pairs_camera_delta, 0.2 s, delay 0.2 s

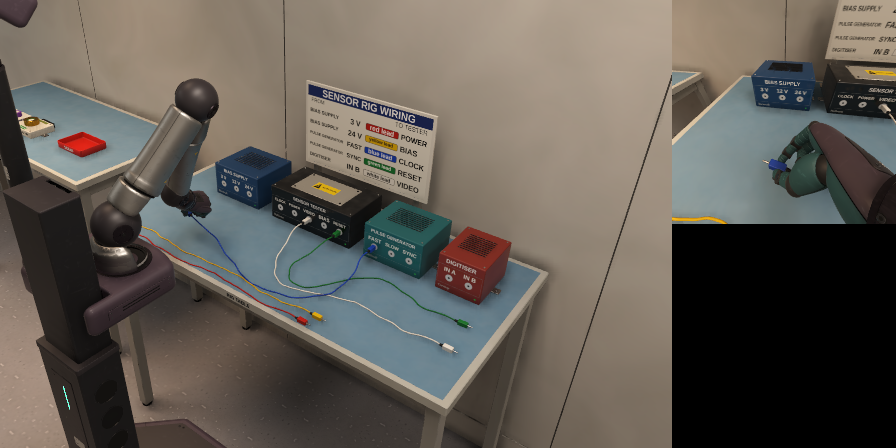R -458 -38 1915, -42 47 77, 72 -35 61, 2, tips 15 34 124, 16 58 125, 6 44 65, -9 41 58, -21 40 52. Base. Camera 1077, 3 -85 -53

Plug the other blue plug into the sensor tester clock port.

position x=+46 y=-9 z=-2 rotation rx=-0.4 ry=+17.0 rz=+10.3 grip=-2 thumb thumb_x=+0 thumb_y=+8 thumb_z=-2 index index_x=+1 index_y=-7 index_z=-2 middle middle_x=+0 middle_y=+1 middle_z=-2 ring ring_x=-1 ring_y=+3 ring_z=-2 little little_x=+0 little_y=+1 little_z=-1 | base forward=+0 left=+0 turn_left=+0.0
